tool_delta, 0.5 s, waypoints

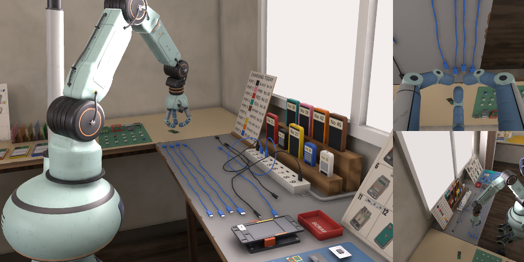R -101 406 1448, -6 98 19, -96 -11 25, 18, tips 0 -17 132, 15 8 132, -15 8 133. Base. Camera 515, -1 29 96, 100 4 0

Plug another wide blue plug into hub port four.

R485527581499497498499t500500500i500501500m500501499 B500500500
